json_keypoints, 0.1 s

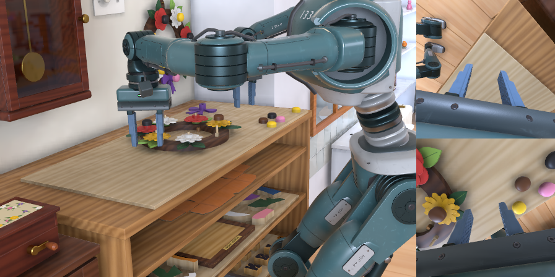R 275 -411 93, 1 0 -100, -79 -61 -1, 46. L 477 181 145, 0 0 -100, 100 2 0, 46. Base. Camera 235 1350 492, 9 -96 -28, -100 -8 -4
{"right": {"points": [274.1, -411.1, 212.9, 301.1, -391.0, 93.1, 248.7, -431.3, 92.7]}, "left": {"points": [476.7, 181.5, 265.5, 509.5, 181.7, 145.5, 443.9, 180.4, 145.4]}, "base": [0.0, 0.0, 0.000]}

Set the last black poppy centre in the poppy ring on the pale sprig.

{"right": {"points": [244.5, -454.4, 210.7, 271.3, -434.9, 90.8, 218.0, -474.0, 90.7]}, "left": {"points": [476.7, 181.4, 265.4, 509.5, 181.6, 145.4, 443.9, 180.3, 145.4]}, "base": [-0.1, -0.1, 0.000]}
